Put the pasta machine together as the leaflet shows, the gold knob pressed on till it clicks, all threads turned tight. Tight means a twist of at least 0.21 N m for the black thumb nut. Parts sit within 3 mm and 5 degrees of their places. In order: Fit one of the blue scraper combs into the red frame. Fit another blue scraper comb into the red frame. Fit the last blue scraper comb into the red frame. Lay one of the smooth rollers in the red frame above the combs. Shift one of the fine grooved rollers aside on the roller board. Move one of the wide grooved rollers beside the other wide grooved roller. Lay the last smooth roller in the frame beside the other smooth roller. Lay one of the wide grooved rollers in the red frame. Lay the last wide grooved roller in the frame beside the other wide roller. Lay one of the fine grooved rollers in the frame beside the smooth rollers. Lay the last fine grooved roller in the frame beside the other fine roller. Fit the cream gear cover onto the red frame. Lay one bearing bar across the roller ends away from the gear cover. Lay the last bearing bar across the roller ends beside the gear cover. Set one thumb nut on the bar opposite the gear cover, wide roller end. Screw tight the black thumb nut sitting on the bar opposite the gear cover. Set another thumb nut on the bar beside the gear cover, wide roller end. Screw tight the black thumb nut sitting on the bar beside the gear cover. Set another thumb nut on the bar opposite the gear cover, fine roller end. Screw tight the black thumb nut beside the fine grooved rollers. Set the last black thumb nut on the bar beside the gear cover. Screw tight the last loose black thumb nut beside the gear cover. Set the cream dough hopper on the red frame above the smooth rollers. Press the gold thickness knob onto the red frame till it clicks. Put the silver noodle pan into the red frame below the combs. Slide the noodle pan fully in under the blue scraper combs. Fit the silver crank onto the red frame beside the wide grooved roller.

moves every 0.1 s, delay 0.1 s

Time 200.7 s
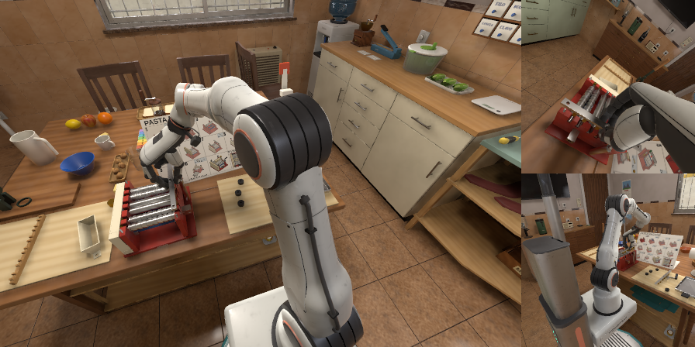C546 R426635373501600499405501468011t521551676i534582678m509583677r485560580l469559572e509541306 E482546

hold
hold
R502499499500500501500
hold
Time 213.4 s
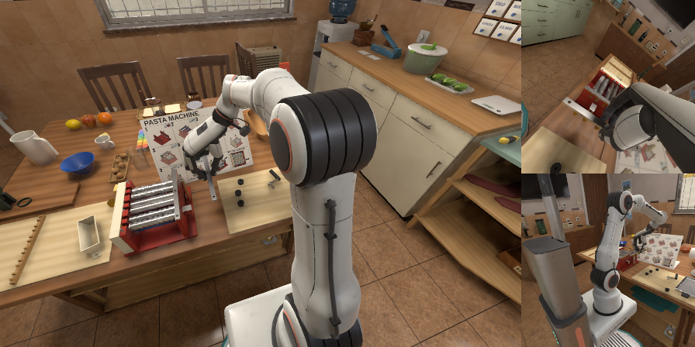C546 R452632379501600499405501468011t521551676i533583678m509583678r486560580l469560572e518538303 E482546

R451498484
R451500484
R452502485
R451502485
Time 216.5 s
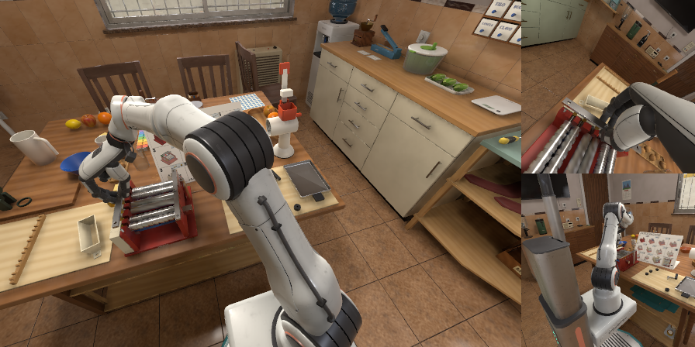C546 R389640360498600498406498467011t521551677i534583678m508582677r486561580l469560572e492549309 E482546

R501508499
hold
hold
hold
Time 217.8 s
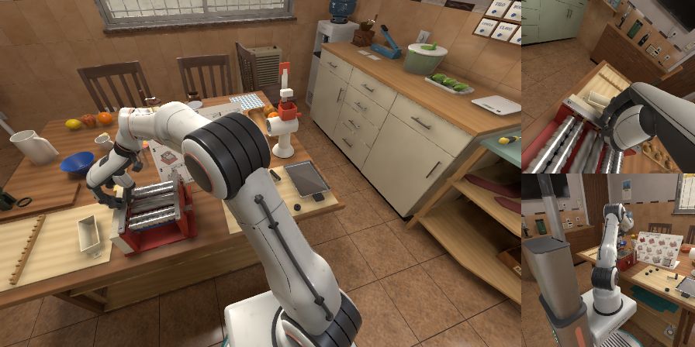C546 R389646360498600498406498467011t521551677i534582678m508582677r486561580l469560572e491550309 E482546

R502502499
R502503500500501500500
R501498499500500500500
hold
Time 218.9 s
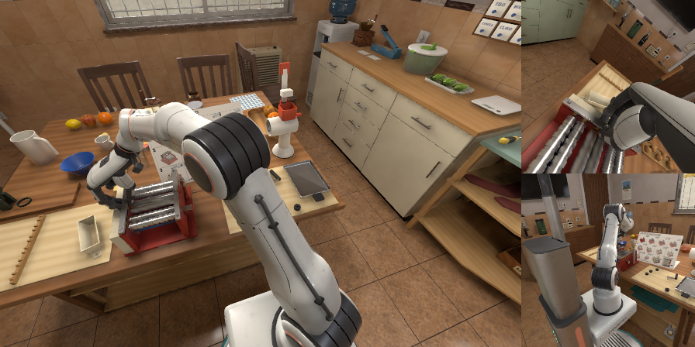C546 R389646360498600498406497467011t521550677i534583678m508583678r486561580l469560572e491550309 E482546

Rt500499500i500502500m500502500
Rt500498499m500502499
Ri500502500
Rt500499500
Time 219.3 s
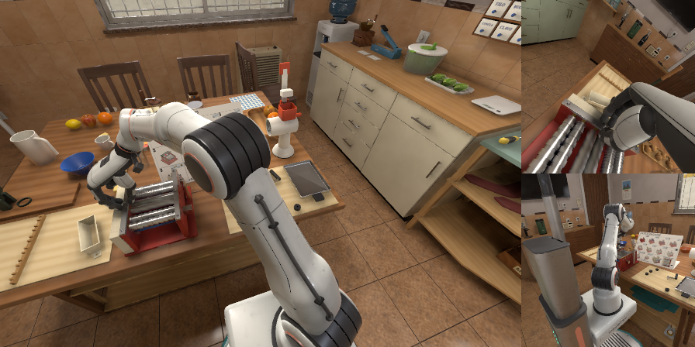C546 R389646360498600498406497467016t521548676i534585678m508585677r486561580l469560572e491550310 E482546

hold
hold
Ri500501500
Ri500502500
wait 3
R501498499r501500500l499500500
R501493499
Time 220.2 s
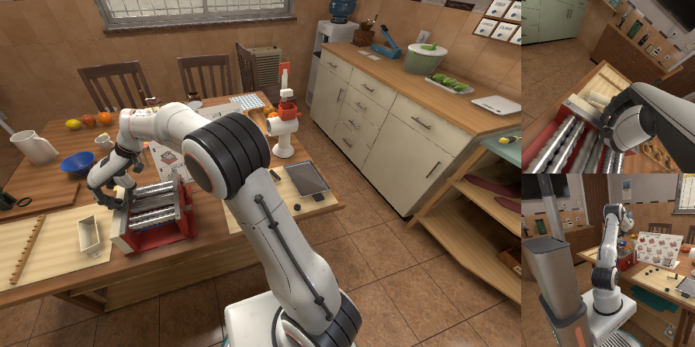C546 R389646360498600498406498467018t521547677i534587678m508585677r486561580l468560572e491550309 E482546

R501488500t500499500i500499500r500499502l500499502
R502486500m500500501r499498506l502497506
R502488500500501500500r499498505l501498504
R501492500m501501501r500498509l501498507
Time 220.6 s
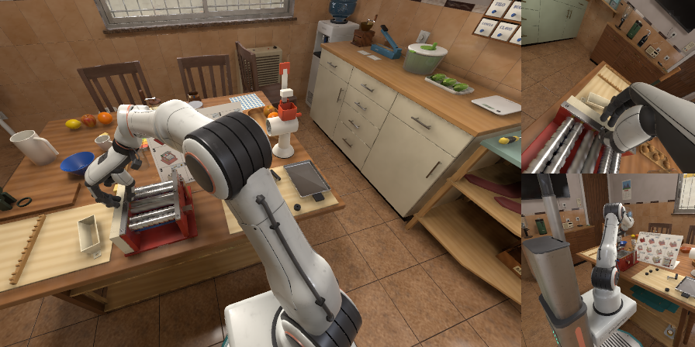C546 R389642360498600498406498467018t521546677i534586678m508586678r486559584l469557576e492549309 E482546

R501496499l500500504
Rr500499506l500501504
Rr500500503l501500502
Ri500501500r500500502l501500502
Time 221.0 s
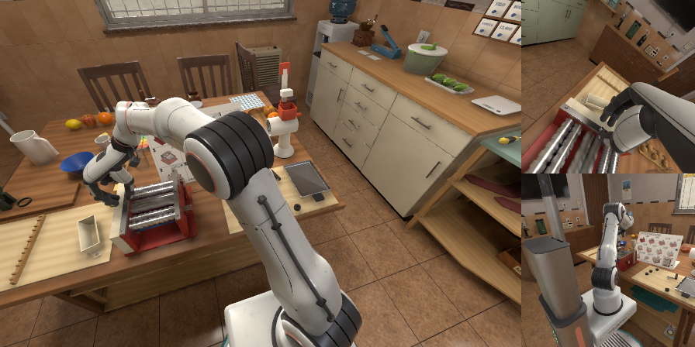C546 R389640360498600498405498468019t521546677i534586678m509586678r486557592l469557582e493549308 E482546

Rt500494502i499509503m499495496
Rt500475504i498530505m498480479l501499501
Rt501458502i493547501m499473452
Rt501452498i489549495m500483440l500499501
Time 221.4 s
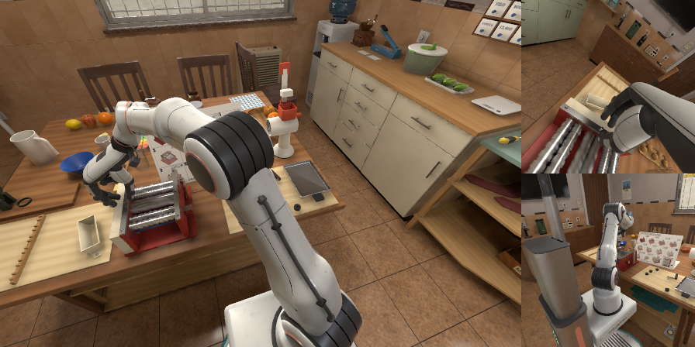C546 R389640360498600498405498468047t521522681i532617683m507565653r486557593l470556584e493549308 E482546

Rt501462495i491532494m502497453
Ri494514496m501503477l500500501
hold
hold
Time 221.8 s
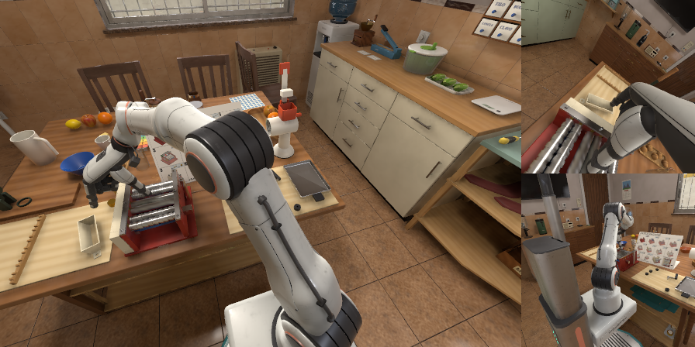C546 R389640360498600498405498468098t522486676i522647677m509562606r486557593l469556584e493549308 E482546

hold
hold
hold
R511496502500501500500t499510501i500494501
R523492505500503500500t499516501i500489501
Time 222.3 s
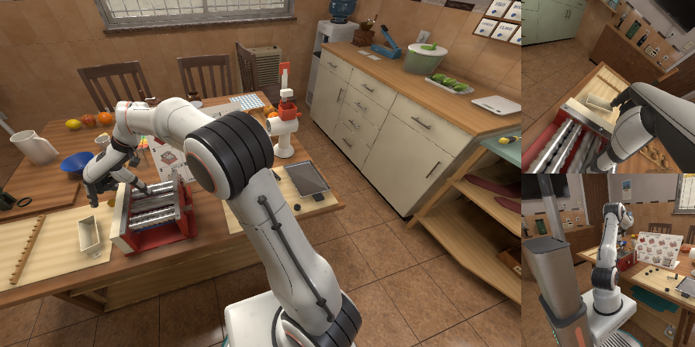C546 R391640360498600498405498468095t522487676i521645677m509562606r486557593l470556585e494548308 E482546

R536490509500505500500t500515501i500488501
R545492510500506500500t500512500i500492499
R548495511500506500500t500512500i500492499
R550498512500506499500t500513500i500490500
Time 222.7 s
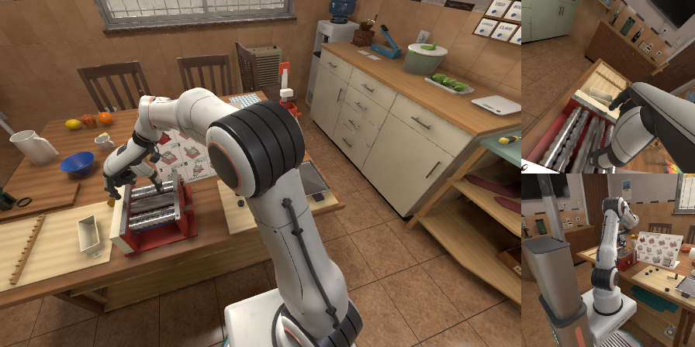C546 R408637365497600499403497476069t521506677i521630678m509562606r486557593l470556585e505541303 E482546

R549500511500507498500t500512500i500488500
R550501511500507498500t500510499i500488500
R550501511500506498500t500509495i500489497
R550501512500506498500t500509488i500488488
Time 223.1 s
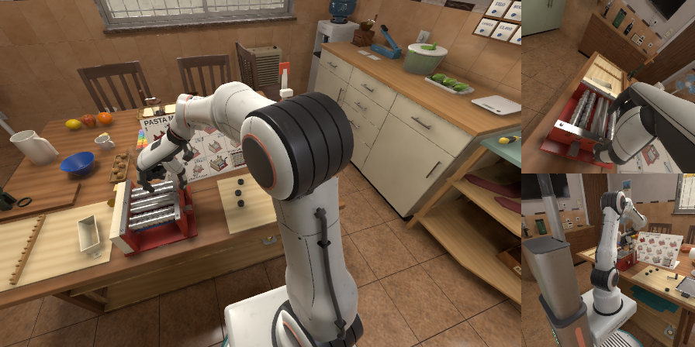C546 R430637370497600499401497487046t522521675i521614677m509562606r486557593l470556585e515537298 E482546

R550500511500506498500t501509483i502488480
R551500511500507498500t500503491i502490483
R550501511500507498500t501505490i502490491
R549502512500506498500t502509494i501495498
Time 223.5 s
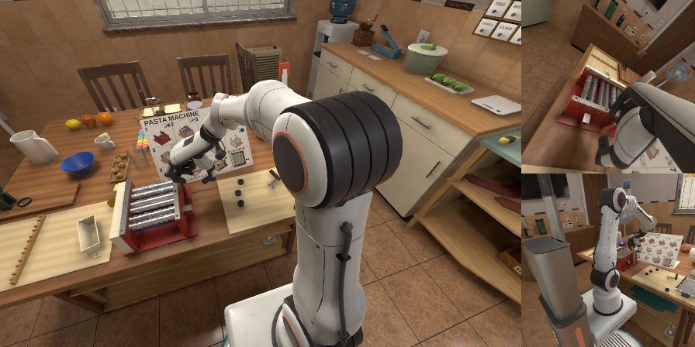C546 R452638375498600500400498497030t522529660i524599657m509562606r486557593l470556585e522534293 E482546

R548506512500506498500t502511494i501496499
R547513511500506498500t499499501
R541524509500506498500t499499501i500495498m500500497r500500498l501500498
R535533508500505499500t500498499i500498500m500501500r500500501l501500500
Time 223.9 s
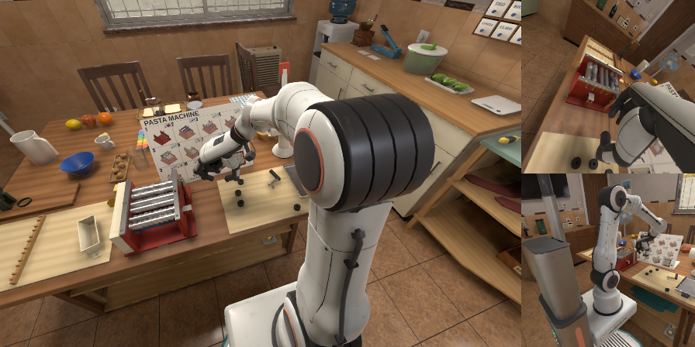C546 R471644380498600500400498507022t523535656i524594656m509562605r486557593l470556584e526534293 E482546

R528541506500503499500t501501498m500500501r500500501
R522545504500503498500t501505499i500500501l500500501
R516543503t501506499i500496499m500500499r500500499l500500499
R513540502501502499500t501503500i500499500m500501500r499500500l500500501
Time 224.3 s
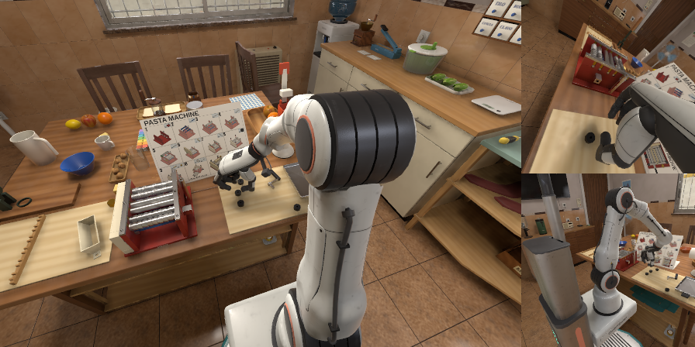C546 R481663382499600499401499511017t524539655i524593656m509562605r486557594l470556584e527536302 E482546

R508532501t500502499i500498499m500501500l501500500
R503523499t500500501i500501501m500500501r500500501l500500501
R500512499
hold
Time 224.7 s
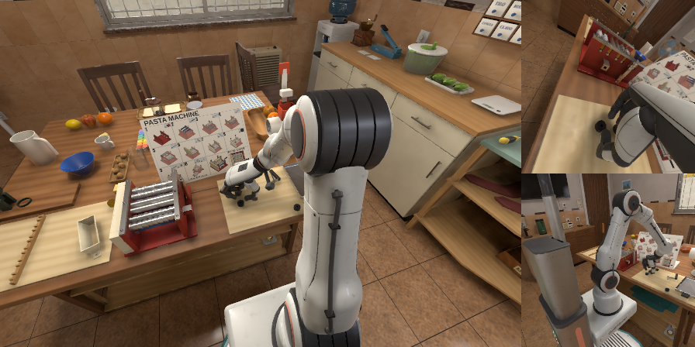C546 R483674382500600500401500513015t524540655i525593657m509562605r486557594l470556585e527539308 E482546

hold
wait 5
R500500499
hold
hold
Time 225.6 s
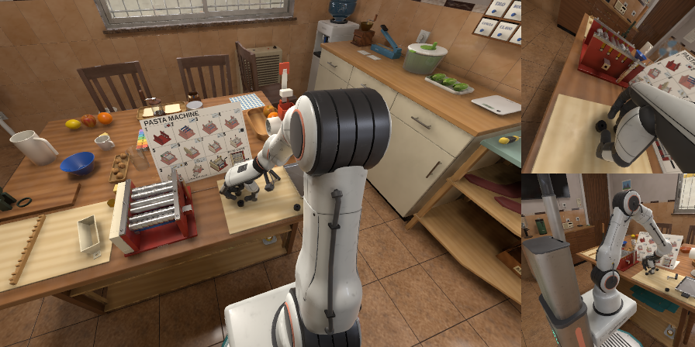C546 R483674382500600500401500513016t524540655i525593657m509562605r486557594l470556585e526539308 E482546

hold
R501502497500497500500
R501506495499494500500
R500509496499496500500
R500511498500498500500
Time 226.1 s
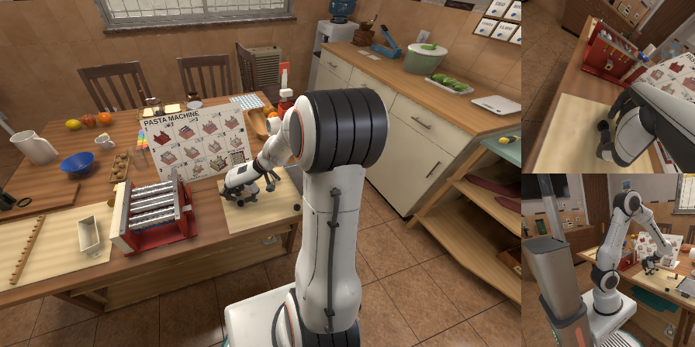C546 R483675381500600500400500507016t524540655i525593657m509562605r486557594l470556585e526540310 E482546

R501511498
R501509499
R501505499
R500501500
